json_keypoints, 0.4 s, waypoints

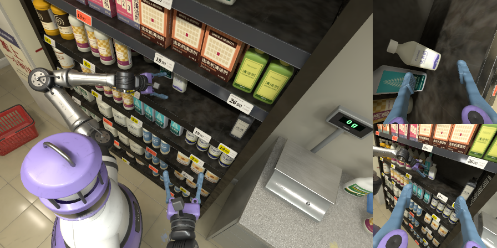R 325 18 1364, 21 97 -10, 98 -21 0, 92. L 341 506 1257, 81 31 -50, -4 -82 -57, 92. Camera 205 -209 1997, 22 54 -81, 97 -20 13
{"right": {"points": [300.4, -98.4, 1376.1, 270.4, 30.0, 1363.7, 380.1, 6.7, 1363.8]}, "left": {"points": [244.3, 468.9, 1317.6, 338.9, 460.0, 1225.4, 343.7, 551.8, 1289.4]}}

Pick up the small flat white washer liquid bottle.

{"right": {"points": [359.0, 28.1, 1349.4, 336.0, 152.3, 1333.1, 420.5, 138.5, 1333.3]}, "left": {"points": [277.6, 470.5, 1290.9, 387.9, 474.5, 1217.8, 351.8, 574.0, 1254.4]}}
